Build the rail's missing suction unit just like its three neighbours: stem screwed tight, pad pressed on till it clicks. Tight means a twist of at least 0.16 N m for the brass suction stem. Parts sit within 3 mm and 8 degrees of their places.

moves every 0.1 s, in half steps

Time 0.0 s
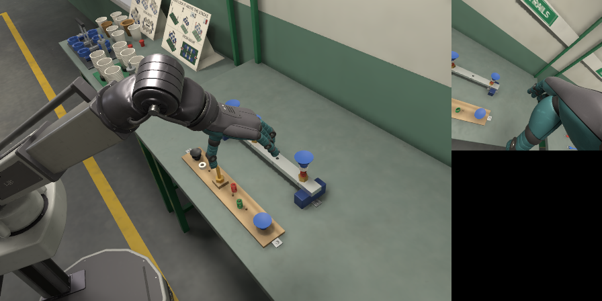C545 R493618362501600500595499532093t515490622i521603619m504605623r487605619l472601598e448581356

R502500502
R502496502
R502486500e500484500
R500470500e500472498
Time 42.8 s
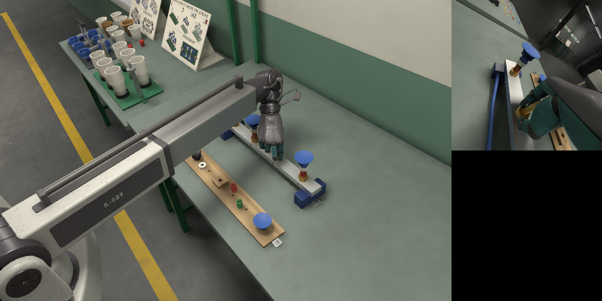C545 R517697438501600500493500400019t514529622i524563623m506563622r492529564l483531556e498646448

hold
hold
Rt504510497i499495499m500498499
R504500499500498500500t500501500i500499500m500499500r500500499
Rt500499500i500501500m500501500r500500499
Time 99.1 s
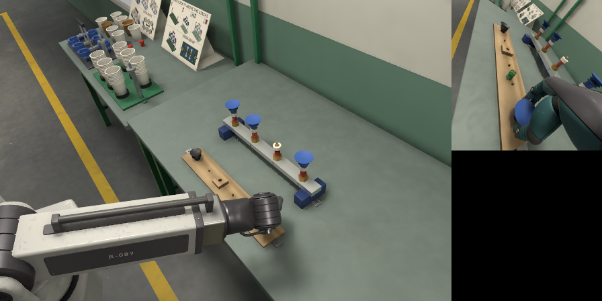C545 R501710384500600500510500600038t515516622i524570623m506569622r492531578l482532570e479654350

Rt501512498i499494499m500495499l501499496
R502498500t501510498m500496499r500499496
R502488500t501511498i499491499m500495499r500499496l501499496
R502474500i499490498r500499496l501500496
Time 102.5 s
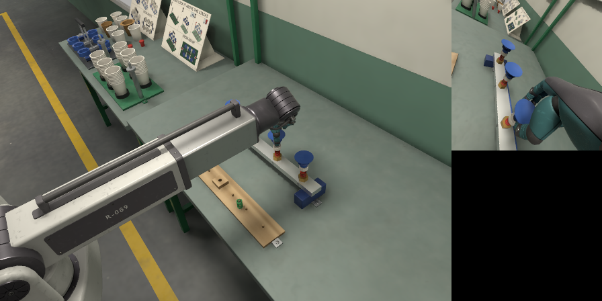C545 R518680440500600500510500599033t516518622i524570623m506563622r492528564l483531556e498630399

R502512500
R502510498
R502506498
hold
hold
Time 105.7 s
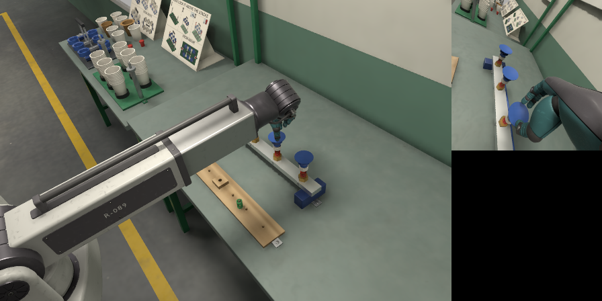C545 R518673438500600500511500599032t515523622i524569623m506570623r492531578l482532570e498625397

R502502500t501507498i499493499m500493498r500499498l500500499
R502504500t500501500i500499500m500499500r499500500l500500501
R502506498t500504500
R502510498t501510498i500497500m500496499r500500498l501500500
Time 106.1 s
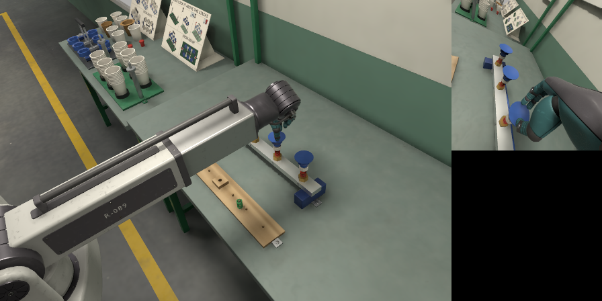C545 R518675438500600500511500599027t515526622i524568623m506568623r491531578l482532570e498626397

R502512498t500500501i500501500m500501500r501500500l500501501
R502510498t500499501
R502512498
R502516498t499495502m500504502r499500500
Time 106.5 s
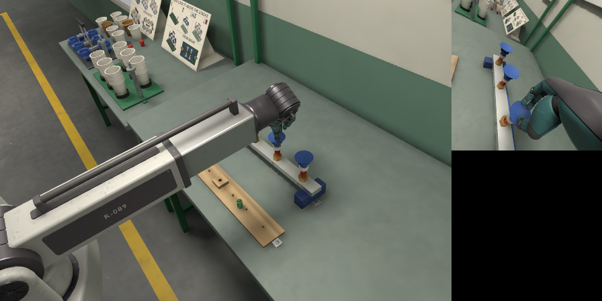C545 R518675438500600500511500599021t516531621i523568623m506566622r492531578l482533570e498627397

R502518498t499493502m500504502
R502522500m500505502
Rt499491502
Rt499490502m500505502
Rt499490503m500506503
Rt499489503
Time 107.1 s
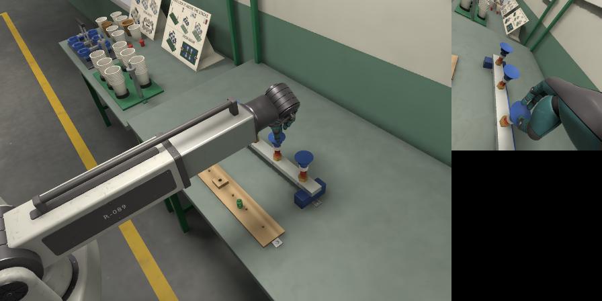C545 R518676438500600501511499599022t515530621i523568623m506566622r491531579l481533571e498627397

Rt499488504m501507503
R502524498m501508503
R502526498t499487503m501509503
Rt498486503m501509503
Rt498485503m501510503
Rt498484503
Rt498483504m501511504
R502524498t498480503i500503500m501515503
R502508498t498475503i500506500m501520503
R502492498t498469502i500509500m501525502
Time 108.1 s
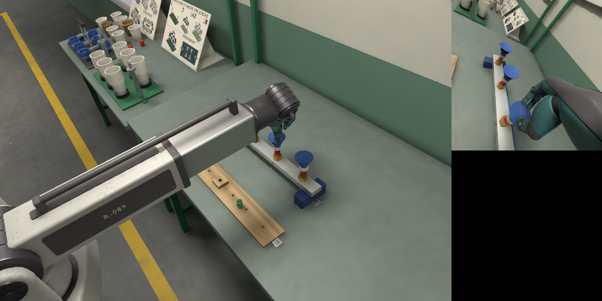C545 R518675438500600500511500599032t515524622i523571623m507572623r491531579l481533571e498627397

R501490496t499468499i500510500m500523500
R501488496t501492498i500511500m499506498
Rt501505499i500509500m499498499
R502500500t501511500m500494499
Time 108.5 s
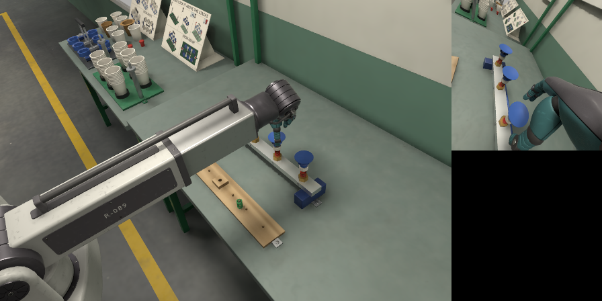C545 R518674438500600500511500599070t515501622i523584623m506590623r491531579l481533571e498625397

R502506500
R502512500t500504500m500498500
R502520500
R502526502
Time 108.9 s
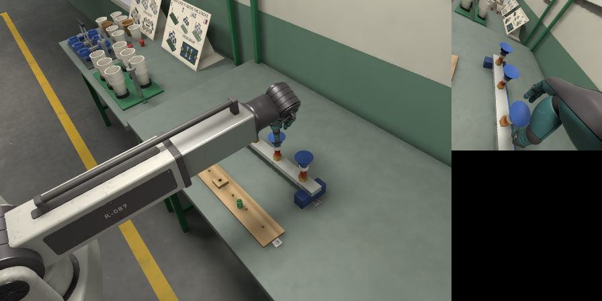C545 R518676438500600500511500599062t515509622i524586623m506586623r491531579l481533571e498627397

R503528504
R501528504
R500518502
hold
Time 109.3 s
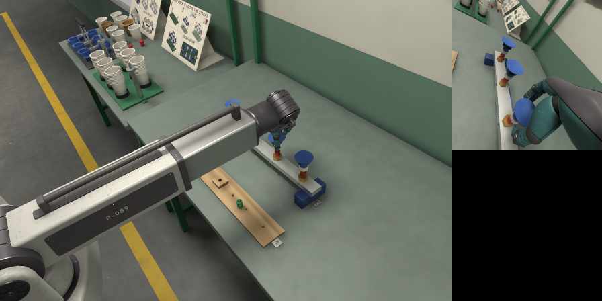C545 R518682439500600500511500599062t515509622i524586623m506586623r491531579l481533571e498632398

hold
R502500498500502500500i500497500m500498500
R502500498500504500500t500504500i500493500m500495500
R502500500500504500500t500507500i500490500m500492500
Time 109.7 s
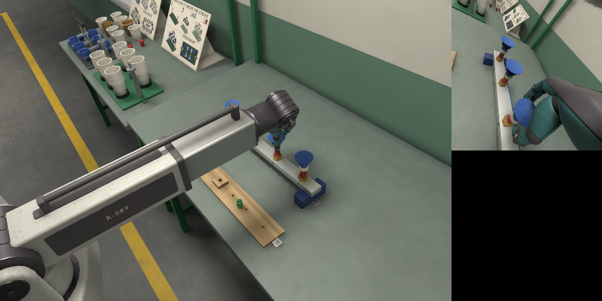C545 R518682439500600500513500599056t515511622i523581623m506583623r491531579l481533571e498632398

R502500500500504500500t500510500i500489500m500490500
R502500498500504500500t500509500i500489500m500489500
R502500498500506500500t500507500i500490500m500489500
R502500498500506500500t500495500i500496500m500495500
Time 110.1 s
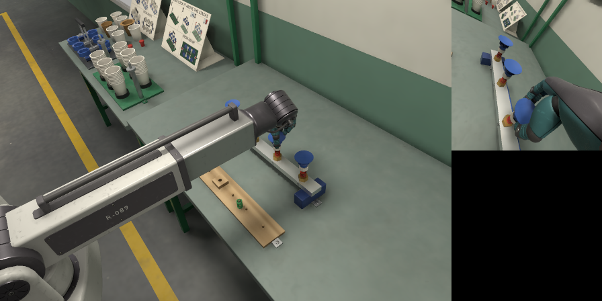C545 R518682439500600500517500599037t515518623i524571623m506570623r491531579l481533571e497632398

R502498498500506500500i500499500m500498500
Rt501502499i500498499m500499499r500500498l501500499
R502498498t501509498i499495499m500497498r501499496l501499497
R502496498t501511498i499494499m500496498l502499496
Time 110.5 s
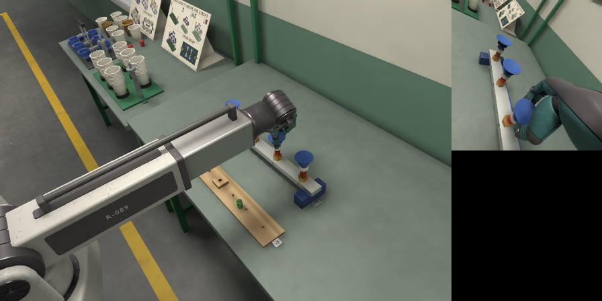C545 R518682439500600500518500598036t515518622i524570623m506567622r491531576l482532569e496632398

R502494500t500505500i499496500m500499500r500499496l502499496
Rt500505499i499493499m500498500r500499496l502500496
Rt500506499r500499496l501499496
R502496498t500508499r500499496l501499496
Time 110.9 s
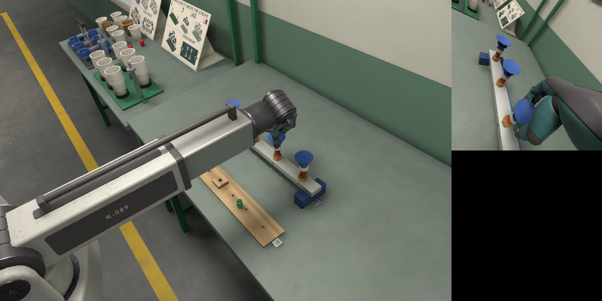C545 R518681439500600500518500598035t515517622i524569623m506565621r492530572l483531563e496632398

Rm500499500r500499496l501499496
Rt501509499r500499496l501500496
Rm500499500r500499496
R502494498r500499496l500500498
R502492498r500500496l500500498
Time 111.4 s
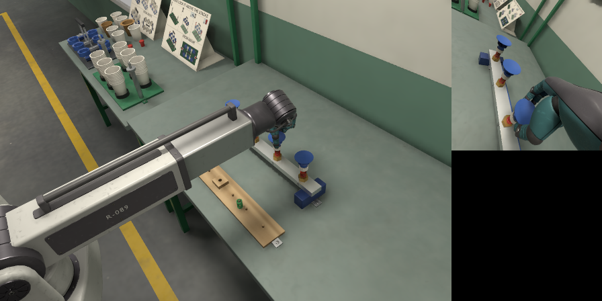C545 R518681439500600500518500598035t515517622i524570623m506565622r492529568l484531559e496631398

Rt501509498m500498499
Rt501511498i499492499r500500497
Rr500500497
hold
Rt500506499i500496499m500499500r500500499
R500496498t500499500i500500499m500500501r500500501
Ri500501500m500501500
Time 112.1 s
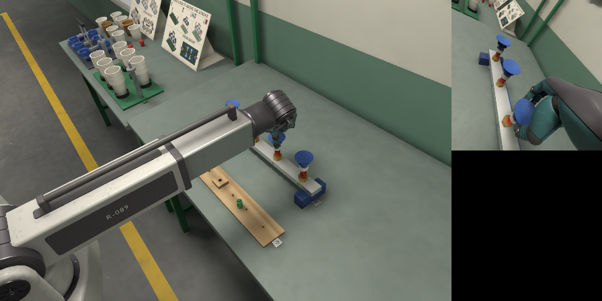C545 R518681439500600500519500598037t515516622i524571623m506565622r492528565l483531556e496631398

Rt500499500
R502498498i500501500m500501499
Rt500499500m500501500
Rt500495500i499505500m500506500l500500501
R502498498t500492500i499510500m500513501r499501505l500500506
R502496498t500490500i500513500m500517501r499501506l500499507
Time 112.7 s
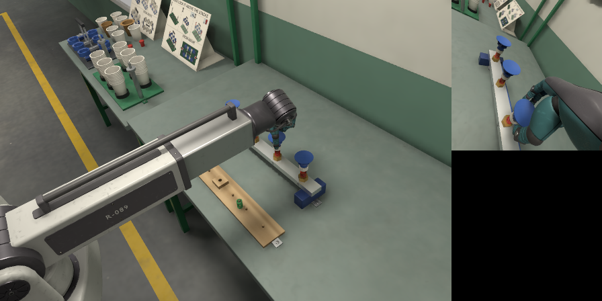C545 R518681439500600500519500598049t515511622i523577623m506572622r492528567l483530558e496631398

R502492498t500491500i500512500m500517501r500500506l499501509
R502482498t500491500i500511499m500515500r500500505l500501505
R502468498i500508499m500510500r500501503l500501504
R500454498t500497500m500506500r500501502
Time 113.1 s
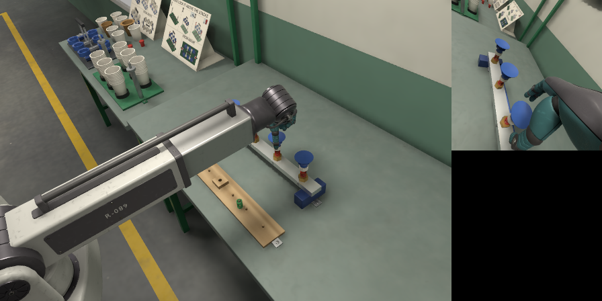C545 R518677439500600500519500598077t515500622i523591622m506592623r492529575l482531566e496628398

R497446496t501500500r500501502l500501502
R481448485500508500500t500502500r500501502l500501502
R458450466500518500500l500501502
R440460455500524500500r499501501l500501502
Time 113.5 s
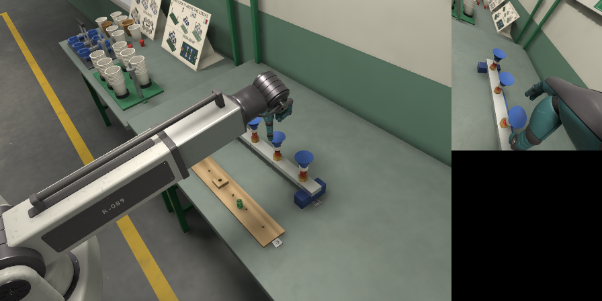C545 R513665436500600500525500597078t515501622i524593622m506594623r492530577l482532568e489618394

R436470452500524500500l500501502
R445480458500522502500
R460490468500516502500
R477494481498508500500l500500501
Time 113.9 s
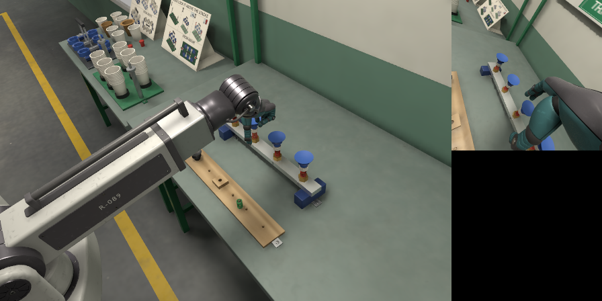C545 R501661427500600501540499592078t515501622i524593622m506594623r491531578l482532570e473615386

hold
hold
R504500499500500502500
R502500498
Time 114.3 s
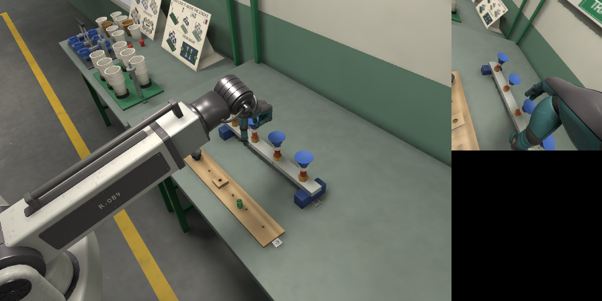C545 R500660426500600500541500591078t515501622i524593622m506594623r491531578l482532570e472614386

hold
hold
hold
R504504499
hold
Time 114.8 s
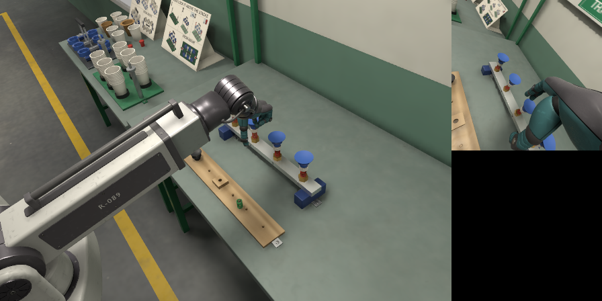C545 R500661426500600500541500591078t515501622i524593622m506594623r491531578l482532570e472615386

hold
hold
hold
hold
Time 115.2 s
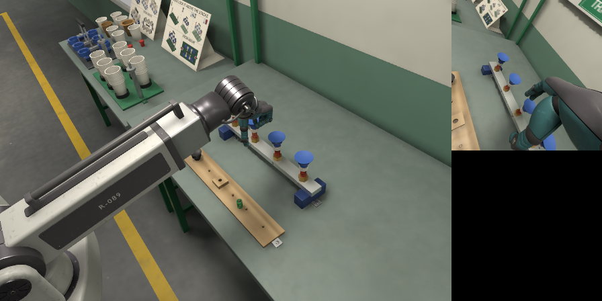C545 R500661426500600500541500591078t515501622i524593622m506594623r491531578l482532570e472615386

hold
hold
hold
hold
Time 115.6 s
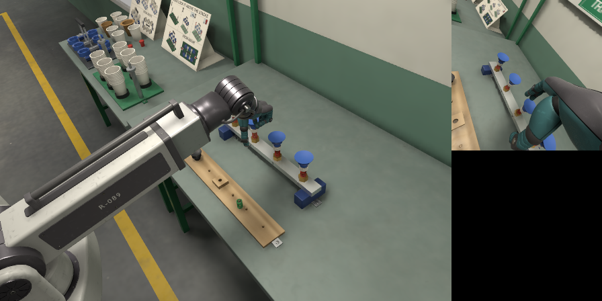C545 R500661426500600500541500591078t515501622i524593622m506594623r491531578l482532570e472615386

done
